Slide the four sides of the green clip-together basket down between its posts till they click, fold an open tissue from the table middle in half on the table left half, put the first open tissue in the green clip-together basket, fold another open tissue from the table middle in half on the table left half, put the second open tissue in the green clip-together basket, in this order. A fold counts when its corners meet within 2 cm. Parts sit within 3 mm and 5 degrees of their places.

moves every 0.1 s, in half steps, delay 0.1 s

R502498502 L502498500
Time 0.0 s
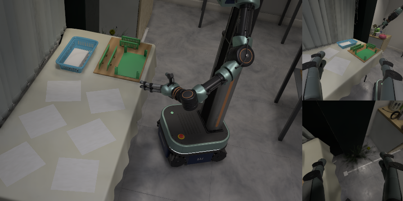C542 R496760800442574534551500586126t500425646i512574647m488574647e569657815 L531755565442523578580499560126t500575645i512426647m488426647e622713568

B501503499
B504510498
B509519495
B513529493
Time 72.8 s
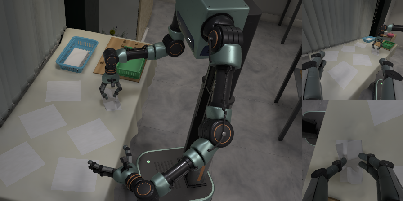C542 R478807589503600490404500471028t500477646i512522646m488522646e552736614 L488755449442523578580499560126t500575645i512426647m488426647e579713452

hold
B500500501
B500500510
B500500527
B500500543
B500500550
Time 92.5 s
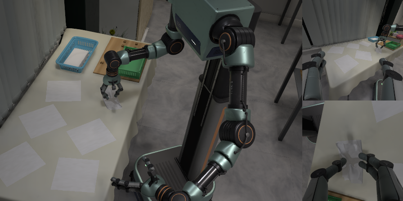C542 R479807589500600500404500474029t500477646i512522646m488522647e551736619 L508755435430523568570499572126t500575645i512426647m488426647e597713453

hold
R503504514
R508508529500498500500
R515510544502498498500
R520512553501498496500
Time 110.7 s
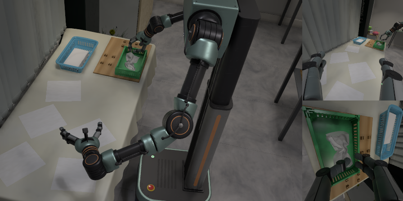C542 R502792676449585512416447515011t500485645i512513647m488513647e604709680 L457755481466523591594499535126t500575645i512426647m488426647e545713458

R418496509519512525500
R416504510521512526500
R422506509521512525500
R440506505516510519500
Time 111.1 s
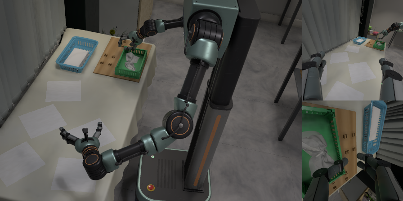C542 R486790679438573527427433514021t500481645i512518647m488518647e599722666 L457755481466523591594499535126t500575645i512426647m488426647e545713458

R460504504510506512500
R480502504505504507500
R494500503503502504500
R502498502
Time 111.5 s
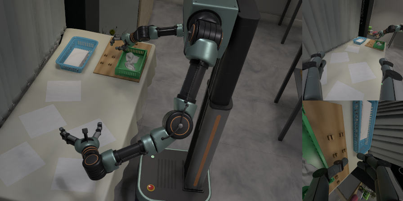C542 R476790680432564536435425511021t500481645i512518647m488518647e592729657 L457755481466523591594499535126t500575645i512426647m488426647e545713458

hold
hold
B501500504
B505499514
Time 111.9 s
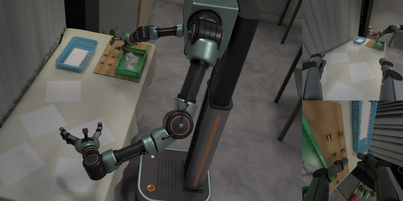C542 R476790680432564537435425511021t500481645i512518647m488518647e592729656 L457755481466523591594499535126t500575645i512426647m488426647e545713458

B512498528
B518497541
B523497553
B526497563
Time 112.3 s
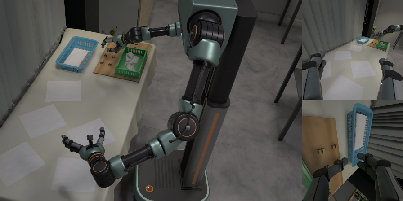C542 R464790672429563531435424506021t500481645i512518647m488518647e581729658 L461754472459523588591499542126t500575645i512426647m488426647e549713456

B529496569
B530496573
B531496575
B529497571
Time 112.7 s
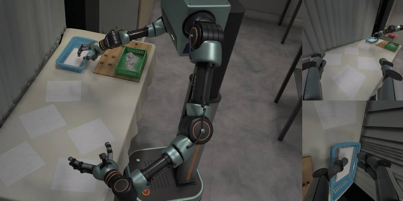C542 R434790648425564517435425493021t500481645i512518647m488518647e551729657 L470755451443523578581499559126t500575645i512426647m488426647e561713453

B527497565
B524497557
B519497545
B513498532
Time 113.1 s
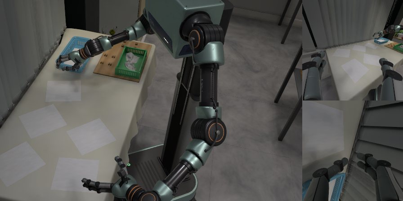C542 R408790616423564501437425479021t500481645i512518647m488518647e524729650 L484755431427523565566499575126t500575645i512426647m488426647e572713452

B506499517
hold
hold
hold
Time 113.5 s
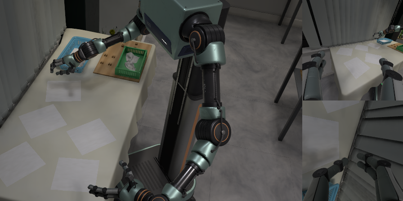C542 R404790609423564498438425477021t500481645i512518647m488518647e516729647 L489755428425523561563499578126t500575645i512426647m488426647e576713453

hold
hold
hold
hold
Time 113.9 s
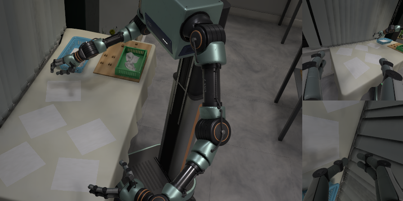C542 R404790609423564498438425477021t500481645i512518647m488518647e516729647 L488755428425523562563499578126t500575645i512426647m488426647e576713453

hold
hold
hold
R500502500499500496500
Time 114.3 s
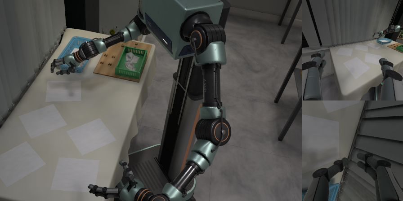C542 R404790609423564498439425477021t500481645i512518647m488518647e516729647 L489755428425523562563499578126t500575645i512426647m488426647e576713453

R498504500500500492500
R494508501499502486500
R492512500498504480500
R489518498499504474500
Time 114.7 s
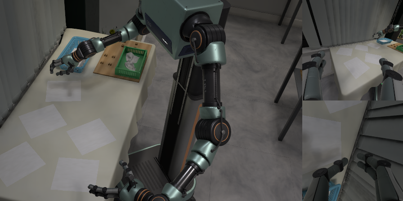C542 R403792609428569498433430478021t500481645i512518647m488518647e513729647 L489755428425523562563499578126t500575645i512426647m488426647e576713453

R487522496500502467500
R487522496499502464500
R487524496499504464500
R487524496500504465500
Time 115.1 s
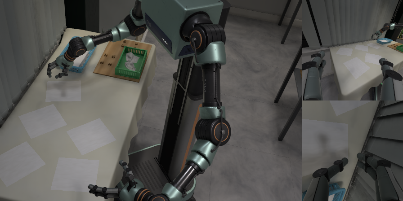C542 R401797608446584499417447480021t500481645i512518647m488518647e503730644 L488755428425523561563499578126t500575645i512426647m488426647e576713453

R487522496500504465500
R487522498500504465500
R487522496500504465500
R487524496499504464500
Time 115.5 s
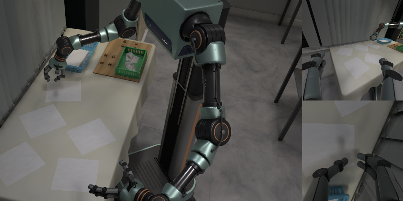C542 R399803607470595500406470482021t500481645i512518647m488518647e490730637 L489755428425523561563499578126t500575645i512426647m488426647e576713453

R487522496500504465500
R489520496498502470500
R491516498499502476500
R494510501501502484500
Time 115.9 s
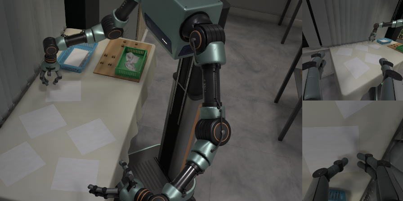C542 R396808606493600500401493484021t500481645i512518647m488518647e475727628 L488755428425523561563499578126t500575645i512426647m488426647e576713453

R498504500500502490500
hold
hold
R500498502500500500500
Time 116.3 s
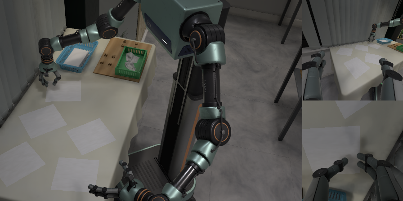C542 R396809606500600500401500485021t500481645i512518647m488518647e469724624 L488755428425523561563499578126t500575645i512426647m488426647e576713453

hold
hold
R502514502
R502530502
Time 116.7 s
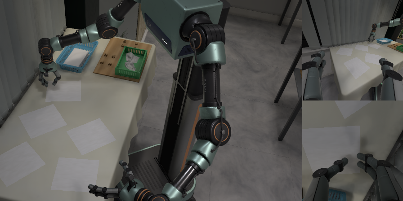C542 R396810606500600500401500485021t500481645i512518647m488518647e469724623 L489755428425523562563499578126t500575645i512426647m488426647e576713453

R502540502
R498538500
R500530502
R500518502
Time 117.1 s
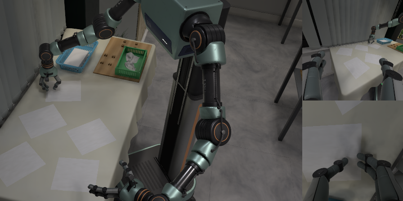C542 R395818606500600500401500485021t500481645i512518647m488518647e465722619 L488755428425523561563499578126t500575645i512426647m488426647e576713453

R502508502
hold
hold
hold
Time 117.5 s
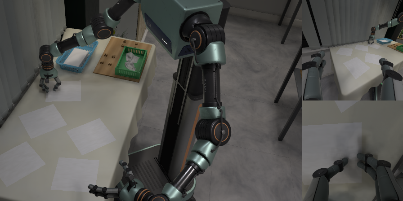C542 R396820606500600500401500485021t500481645i512518647m488518647e464721618 L489755428425523562563499578126t500575645i512426647m488426647e576713453

R502500502
R502502502
hold
Ri500501500
Rm500501500
hold
Rt500503500i500497500m500496500
Rt500504500i500496500
Rm500495500
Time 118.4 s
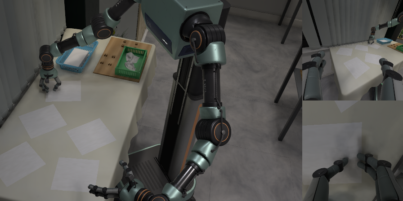C542 R395820606500600500401500485020t500481645i512518646m488518646e463721617 L489755428425523562563499578126t500575645i512426647m488426647e576713453

Rt500504500i500496500m500495500
Rt500504500i500496500m500495500
Rt500504500i500496500m500495500
Rt500505500i500496500m500495500
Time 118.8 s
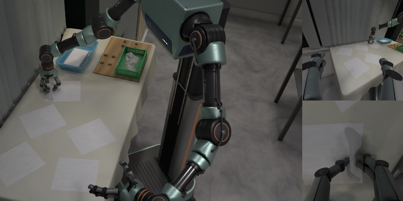C542 R396820606500600500401500485012t500485645i512513646m488513647e463721617 L489755428425523562563499578126t500575645i512426647m488426647e576713453

Rt500505500i500496500m500495500
Rt500505500i500496500m500495500
Rt500505500i500496500m500495500
Rt500501500i500495500m500495500
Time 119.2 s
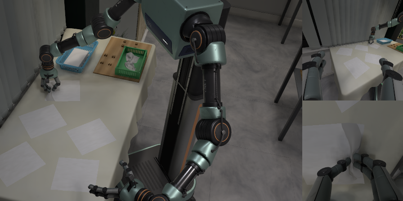C542 R396820606500600500401500485003t500488646i512509646m488508647e463721617 L489755428425523562563499578126t500575645i512426647m488426647e576713453

Ri500495500m500495500
Ri500495500m500495500
Ri500495500
Rt500504499i500499499m500498499
